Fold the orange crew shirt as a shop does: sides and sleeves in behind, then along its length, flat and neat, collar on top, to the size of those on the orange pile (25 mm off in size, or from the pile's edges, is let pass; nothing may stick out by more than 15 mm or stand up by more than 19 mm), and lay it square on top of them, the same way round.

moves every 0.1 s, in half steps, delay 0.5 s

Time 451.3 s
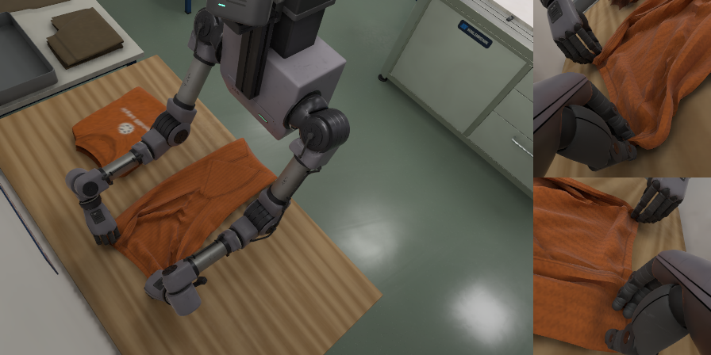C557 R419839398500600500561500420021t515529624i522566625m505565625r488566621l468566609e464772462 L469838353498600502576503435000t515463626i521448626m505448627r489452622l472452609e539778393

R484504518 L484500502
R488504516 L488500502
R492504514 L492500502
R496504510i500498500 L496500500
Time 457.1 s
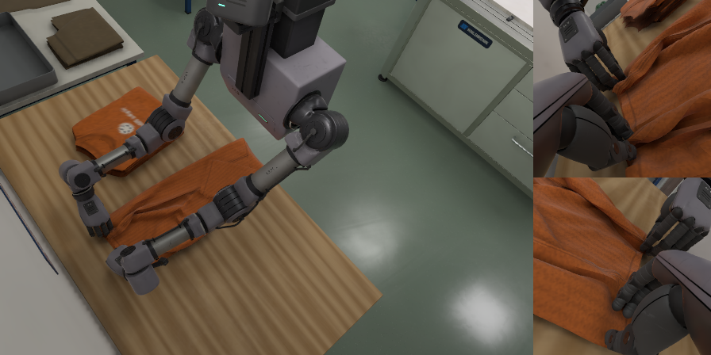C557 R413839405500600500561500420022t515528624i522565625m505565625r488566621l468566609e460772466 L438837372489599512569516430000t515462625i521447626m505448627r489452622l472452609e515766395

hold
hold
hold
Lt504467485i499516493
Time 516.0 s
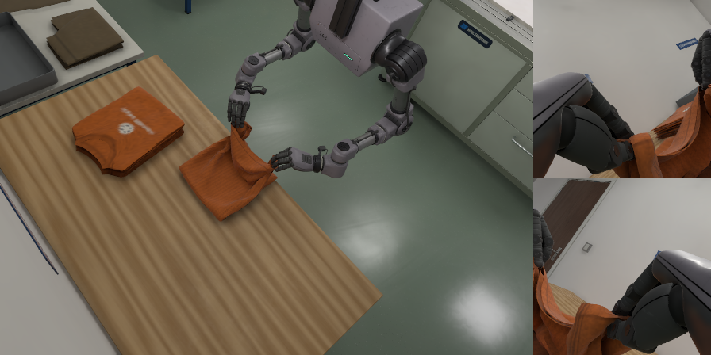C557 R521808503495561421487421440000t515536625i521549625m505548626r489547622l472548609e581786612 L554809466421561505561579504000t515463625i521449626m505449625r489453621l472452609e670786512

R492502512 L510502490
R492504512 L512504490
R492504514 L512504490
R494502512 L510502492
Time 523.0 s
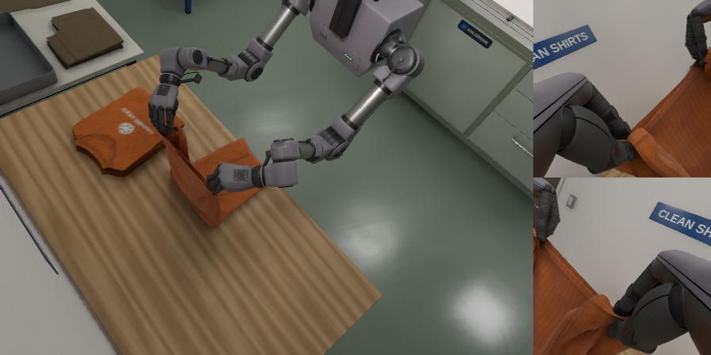C557 R462768458505585448479450416000t515536625i521549625m505548626r489547622l472548609e524773545 L501768414449586511586550510000t515463625i521449626m505449626r489453621l472452609e595772463

R538510534494498500500 L538510534500502506500
R538516536494498502500 L540516536500502508500
R540522536492500502500 L540522536500502508500
R542526537492500502500 L542526537500500506500
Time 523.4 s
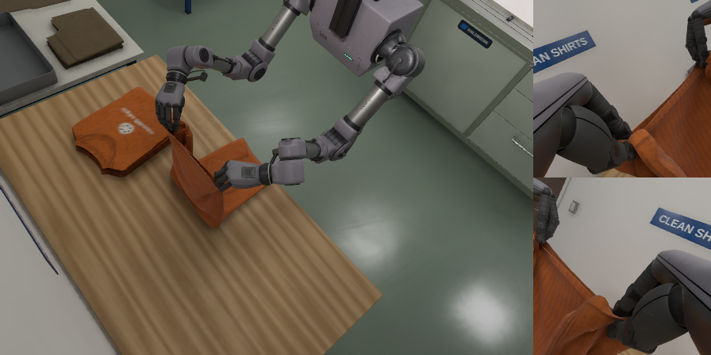C557 R468770463505584445480447417000t515536625i521549625m505548626r489547622l472548609e528778550 L507769419446584511584553509000t515463625i521449626m505449626r489453621l472452609e601778467

R542526537494498502500 L542526535498500506500
R540522538494498502500 L540526536498502506500
R542524535494500502500 L542524535500502506500
R542526535494500500500 L542524535500500506500
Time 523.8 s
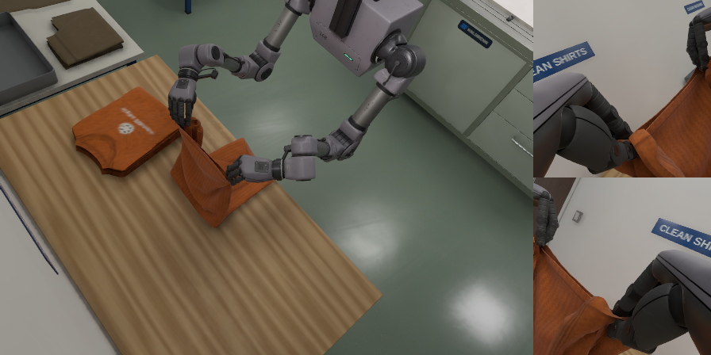C557 R477772471504580440482442421000t515536625i521549625m505548626r489547622l472548609e538786562 L517772427441580511581559507000t515463625i521449626m505449626r489453621l472452609e614786476

R540526536494498500500 L540526536498500508500
R538532536492498502500 L538534536498500508500
R538540534492500504500 L538542534498500508500
R540544534492502504500 L540544534498500508500
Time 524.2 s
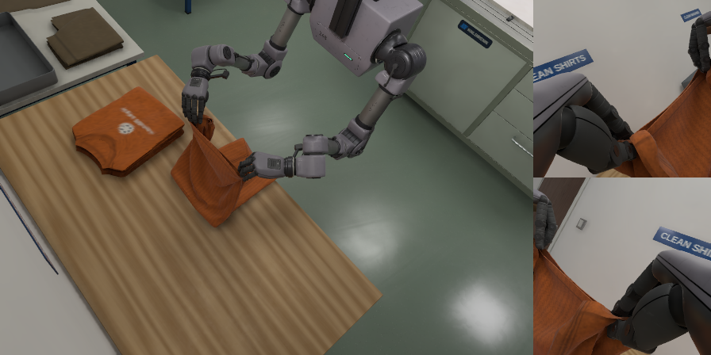C557 R486777479502577436483437424000t515536625i521549625m505548626r489547622l472548609e548791573 L526778435437577510578562506000t515463625i521449626m505449626r489453621l472452609e626791484

R538544534490500504500 L538544532498500510500
R538544534490500504500 L538544534498500510500
R534542534492500504500 L536544532498500508500
R532544528492500502500 L532544526498500508500
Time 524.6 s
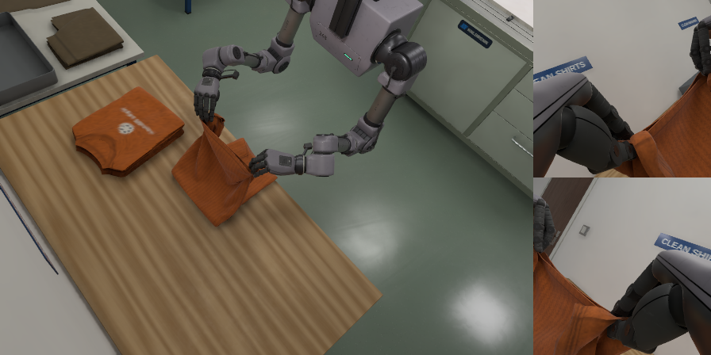C557 R495784487502573432485433427000t515536625i521549625m505548626r489547622l472548609e558793585 L534784443433574509574567505000t515463625i521449626m505449626r489453621l472452609e639793493

R528546524492502502500 L526546524498500508500
R524544522494502502500 L524544522498498508500
R524546524494502502500 L526546522498498508500
R524546524492502504500 L526546522496498508500
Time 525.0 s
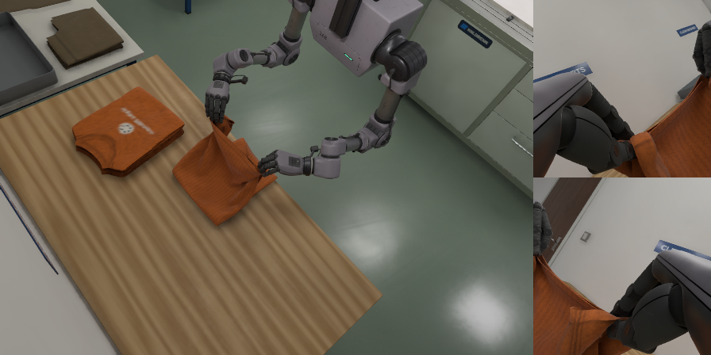C557 R503792493499569428486429431000t515536625i521549625m505548626r489547622l472548609e565792596 L542792449429570508570571505000t515463625i521449626m505449626r489453621l472452609e651792498

R526544520492502504500 L524544522498498506500
R520540518494502502500 L520540518498498506500
R514534514494500502500 L516534512498500506500
R512532510494500502500 L512534510500500506500
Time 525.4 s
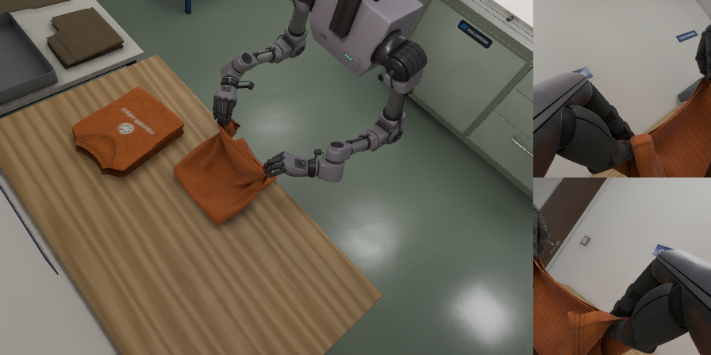C557 R509803499496565424487424436000t515536625i521549625m505548626r489547622l472548609e572789608 L549803455424565505565576504000t515462625i521449626m505449626r489453621l472452609e664789503

R512532510494500502500 L510532510500500506500
R514532512494500502500 L512532512498500506500
R514530510494500502500 L512530512498500506500
R508518506 L508518508
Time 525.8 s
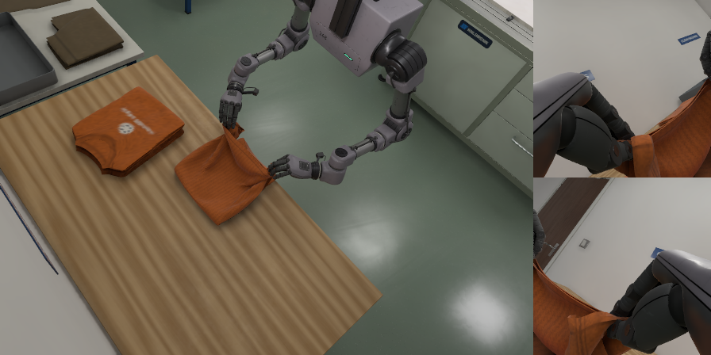C557 R514812504493561421488421440000t515536625i521549625m505548626r489547622l472548609e573787614 L554812459421561503561579503000t515462625i521449626m505449626r489453621l472452609e670787504

R502506502 L502506502
hold
L500500500
hold
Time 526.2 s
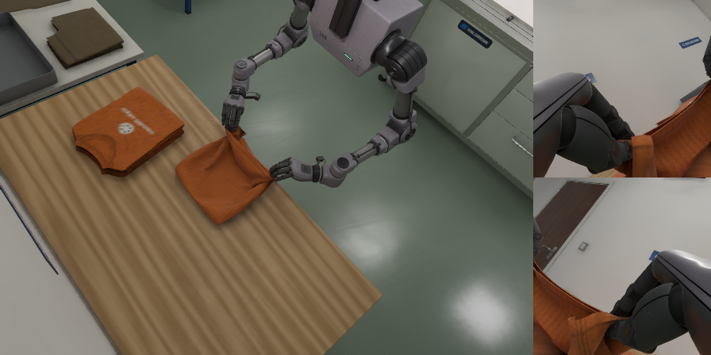C557 R517819506492557418489418444000t515536625i521549625m505548626r489547622l472548609e572786616 L556819462418557501557582503000t515462625i521449626m505449626r489453621l472452609e672786502

hold
hold
hold
hold
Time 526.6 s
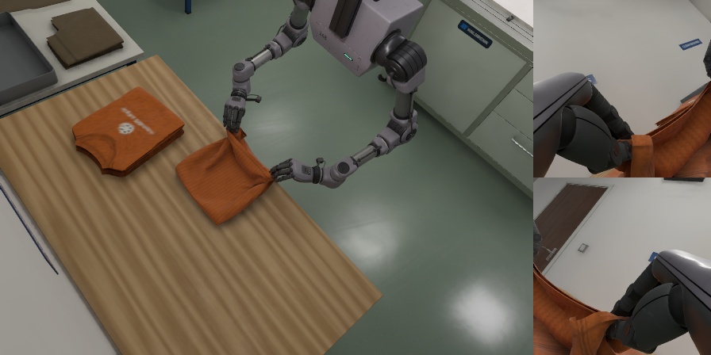C557 R518820506492556417489417445000t515536625i521549625m505548626r489547622l472548609e572786616 L556821462417556502556583503000t515462625i521449626m505449626r489453621l472452609e672786502

R506508502498502500500 L504508504500498502500
R510516506 L506518508500498504500
R514520508496502502500 L508522512500500506500
R512522508494502502500 L508520512498500506500
R510522506 L508520510498498504500
R510520506496500502500 L508520510500498504500
R510516504496500502500 L504518510500500504500
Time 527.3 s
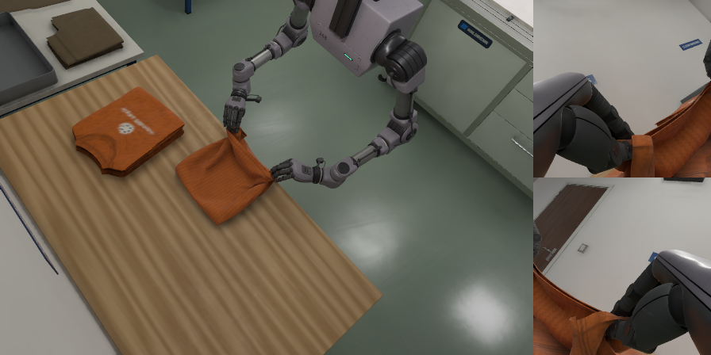C557 R518821506491555417489417446000t515536625i521549625m505548626r489547622l472548609e572786617 L557822463417556501556583503000t515462625i521449626m505449626r489453621l472452609e673786502

R508514502496500500500 L502514506500500504500
R508516502496500500500 L502516506500500504500
R508518502494500500500 L504518508500500506500
R508516502494500500500 L504516508
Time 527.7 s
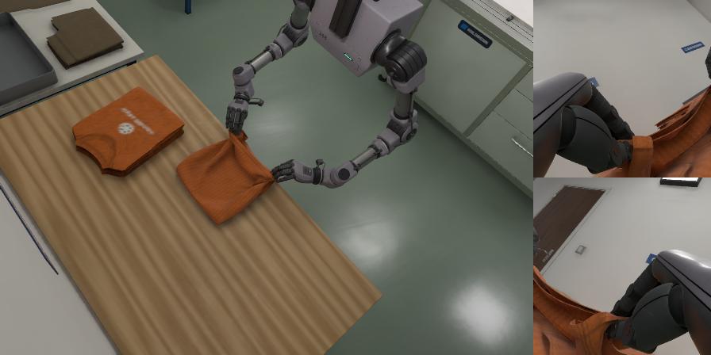C557 R521826508489553416490415448000t515536625i521549625m505548626r489547622l472548609e573786616 L559826465415552499552585503000t515462625i521449626m505449626r489453621l472452609e672786503

R506512502 L502512506500500504500
R504506502 L502506504
hold
hold
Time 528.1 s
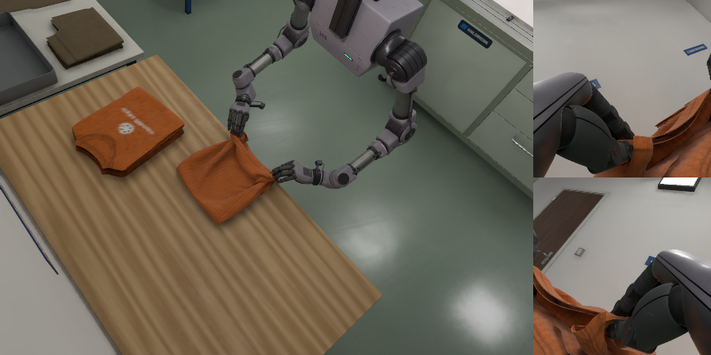C557 R523829508489550414490413451000t515536625i521549625m505548626r489547622l472548609e573786615 L559830467413549499549587503000t515462625i521449626m505449626r489453621l472452609e671787503

hold
R500502500498500502500
hold
R500500500500500500500
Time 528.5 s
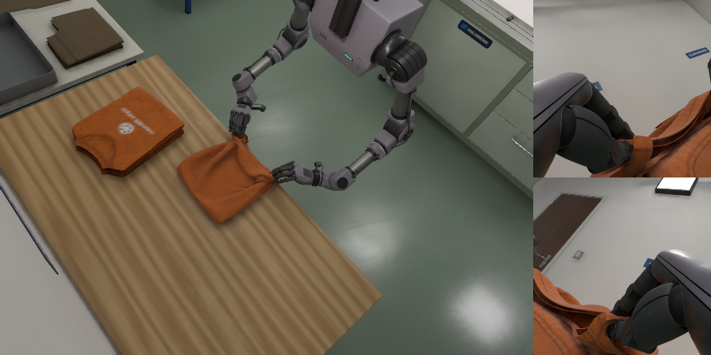C557 R524831509488548413490412453000t515536625i521549625m505548626r489547622l472548609e573787614 L560832468412547499547588503000t515462625i521449626m505449626r489453621l472452609e670787503

hold
hold
hold
R504496506 L506498502
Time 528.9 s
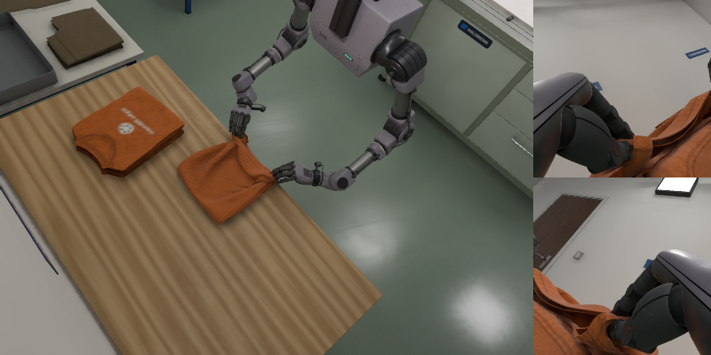C557 R524832509488547412491412454000t515536625i521549625m505548626r489547622l472548609e573787614 L560832468412547499547588503000t515462625i521449626m505449626r489453621l472452609e670787503

R506494512 L512494504
R508494516 L516492506
R508492514 L516494506
R506496512 L512498506
R506504508 L508504506
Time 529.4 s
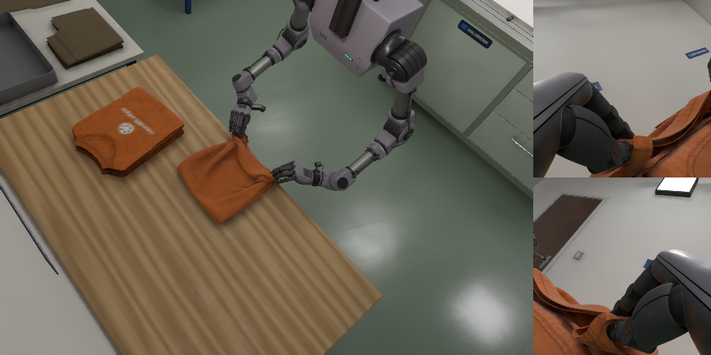C557 R524831509488547413491412454000t515536625i521549625m505548626r489547622l472548609e573787614 L560832468412547499547588503000t515462625i521449626m505449626r489453621l472452609e670787503

R508508506 L506506508
R510508506 L508508510
R510508508 L510508508
R508506508 L508506506
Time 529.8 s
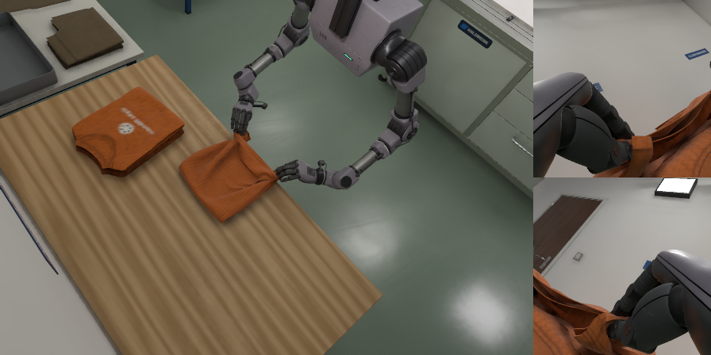C557 R526830512488547413491412454000t515536625i521549625m505548626r489547622l472548609e574785617 L563830469412547499547588503000t515462625i521449626m505449626r489453621l472452609e673786503

L504504504
hold
R500500500
hold
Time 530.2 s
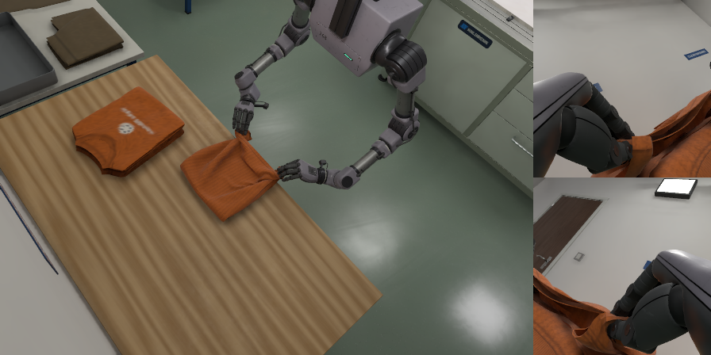C557 R528832514488547413491412454000t515536625i521549625m505548626r489547622l472548609e575785618 L565832471412547499547588503000t515462625i521449626m505449626r489453621l472452609e674785504

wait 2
R502504502 L502502502
R504506506 L506506502
R506508508 L510508504
R506510510 L510508506
R506510510 L510510506
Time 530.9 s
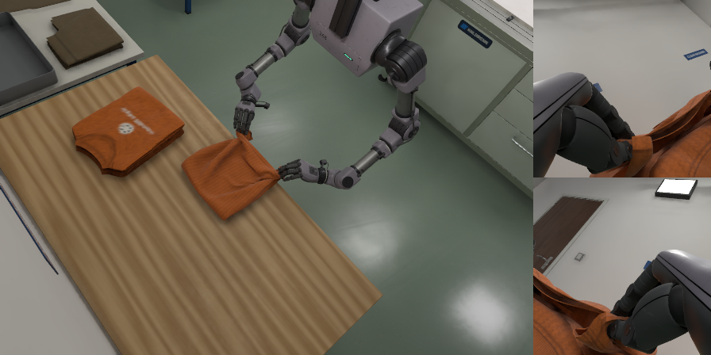C557 R528832514488547413491412454000t515536625i521549625m505548626r489547622l472548609e575785618 L566832471412547499547588503000t515462625i521449626m505449626r489453621l472452609e675785505

R506508508 L508510504
R506508508 L508508504
R504508506 L506506504
R502504504 L504504502
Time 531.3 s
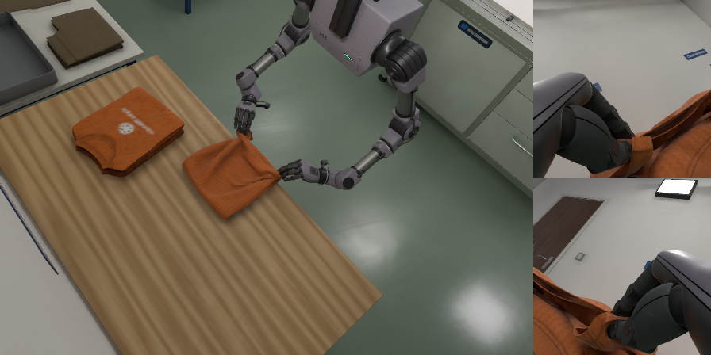C557 R529834516488547413491412454000t515536625i521549625m505548626r489547622l472548609e575785619 L567834472412547499547588503000t515462625i521449626m505449626r489453621l472452609e675785505

hold
hold
hold
hold
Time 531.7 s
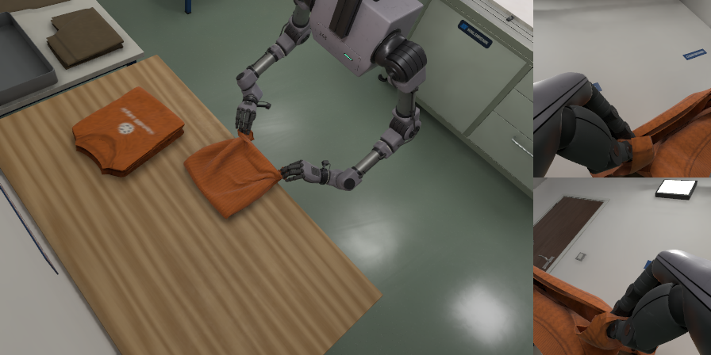C557 R530835517488547413491412454000t515536625i521549625m505548626r489547622l472548609e575784619 L569836473412547499547588503000t515462625i521449626m505449626r489453621l472452609e675785505

hold
Rm500489493 Lt505465482l500499500
R500498500t503524490i499491496m500499497r499508501l498508502 L500498500t503477489i499511495m500501497r499492502l498492501
Rt500498498i501513501m500519501r498521502l496520502 Lt501503498i501488501m500484500r498483502l496482502
R500498500t500479500i503528501m500527500r497529501l494528500 L500498500t500522500i502477500m500474500r498474501l495474501
R500498500t500474500i503529499m500523499r498521499 L500498500t501527501i503473499m500476500l496481500
R502498502m500515499r499509498l498510499 L502496500m500485500r499489499l498490499
R502498508t500492500i501507499m500507499r499506499l499506499 L508496502498502500500t500509500i501491499m500495500r499491499l499494499
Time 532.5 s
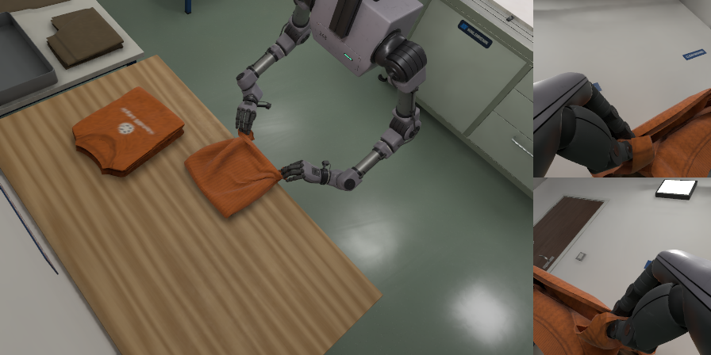C557 R530835517488547413491412454000t515536625i521549625m505548626r489547622l472549609e575784619 L569836473412547499547588503000t515462625i521449626m505449626r489453621l472451609e675785505

R502498514500498500500 L514498502t500501500i500498500l499494499
R502498516 L516498500
R502498516 L516498500
R504498518 L518498500500502500500
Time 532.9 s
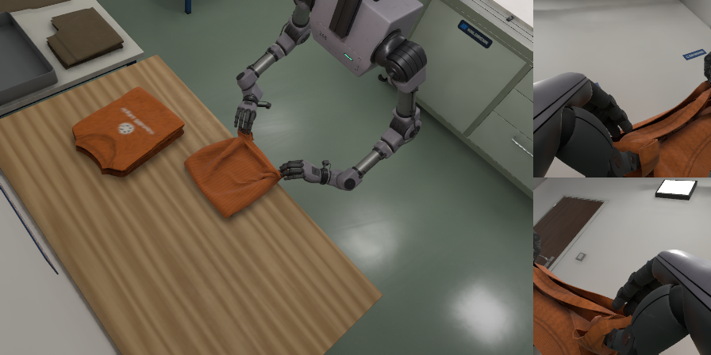C557 R530835517488547413491412454042t515518624i523576626m505574625r487575622l466576610e575784619 L569835473412547499547588503043t515482625i523425626m505423625r487427623l466426611e676784505

R504496518500498500500 L518498502
R502496516 L516498502
R500498516500498502500 L516498500500502500500
R500498522500496502500 L522498498500504500500
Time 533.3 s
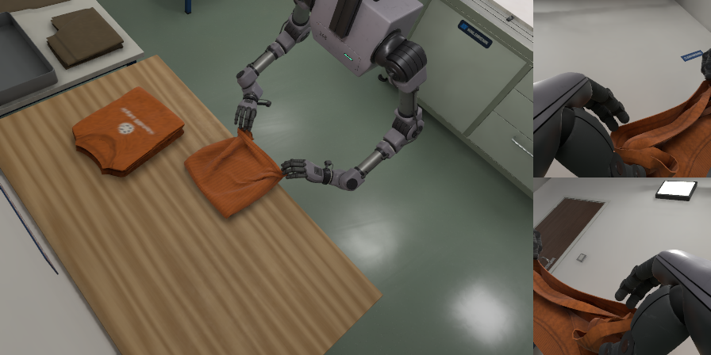C557 R531834520489547412491412454051t515514624i523580625m505579625r486579622l465580609e575783622 L572835473412547500547588502051t515486625i523420625m505421625r486420622l465420610e679783504

R500498526500494500500 L526498496500506500500
R500498532502492500500 L532498496500508500500
R498498536502492500500 L536498494498510498500
R498496538502490500500 L538498494498510498500
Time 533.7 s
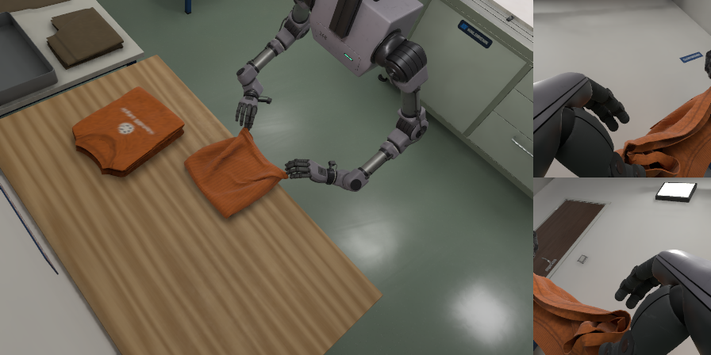C557 R532834524490547412492412453050t515514624i523580625m505579625r486579622l465580609e574781626 L576834473412547501547588501050t515486625i523420625m505421625r486420622l465420610e682781503

R500498538500490500500 L538496494500508498500
R498498534500492500500 L534498494500508500500
R498498528500494500500 L528498494500508500500
R498498516 L514498496
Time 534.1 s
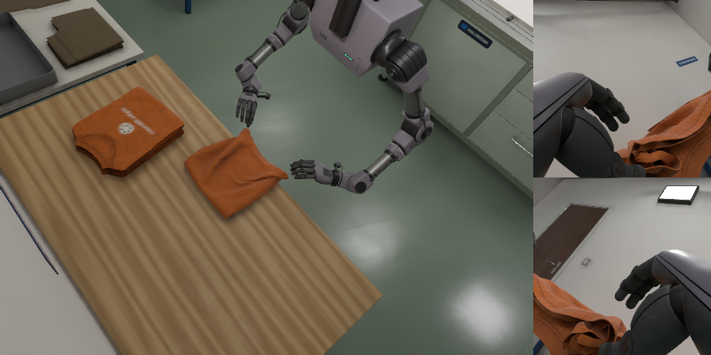C557 R532833529493548412494412453050t515514624i523580625m505579625r486579622l465580609e571779629 L581834473412548504548588499050t515486625i523420625m505421625r486420622l465420610e685780500

R500500504500498500500
hold
hold
R492506490498498500500t500499500i500501500m500502500r500502500l500501500 L488506496500504502500t500501500i500499500m500499500r500499500l500499500
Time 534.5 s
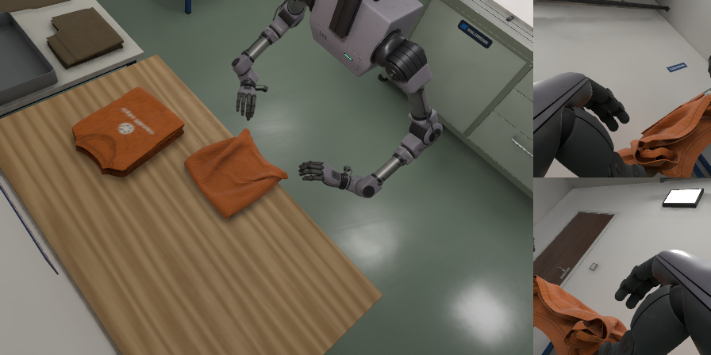C557 R532833538500549413498413451050t515514624i523580625m505579625r486579622l465580609e566775636 L590833472413549510548587495050t515486625i523420625m505421625r486420622l465420610e691775493

R486512482494494500500t500495500i500505500m500505500r500505500l499504500 L478512490500508506500t500505500i500496500m500495500r500496500l499496500
R480512476492492500500t500492500i501508500m500508500r499508500l498508500 L472512486502508508500t500508500i501492500m500492500r499492500l498493500
R482512478494490500500t500489500i501510500m500510500r499510500 L476512486502508506500t500510500i501490500m500490500r499490500l498492499
R484514480494490500500t500489500i501511500m500511500r499511500l499506499 L478514488500508506500t500511500i501489500m500489500r499489500l498492498
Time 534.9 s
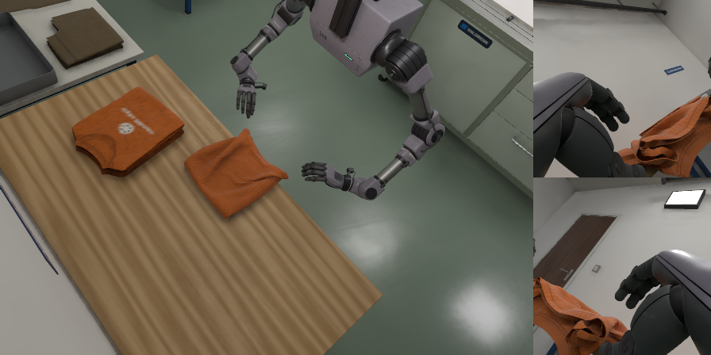C557 R532833539501549413499413451050t515514624i523580625m505579625r486579622l465580609e565775636 L591833471413549511548587494050t515486625i523420625m505421625r486420622l465420610e691775493

R484514478494492500500t500489500i501511500m500511500r499511500l498508497 L476514488500508506500t500511500i501489500m500489500r499489500l498492497
R482512478494492500500t500489500i501511500m500511500r499511500l498509497 L474514486502508506500t500512500i501491501m500489500r499489500l498490496
R484512478494492500500t500489498i501510499m500511500r499509500l498510495 L474514486502508506500t500511499i501490499m500489500r499489500l498491496
R484514478494492500500t500492498i501507499m500509500r499508500l498507496 L476512488500508506500t500508498i501493498m500491499r499492499l498493496
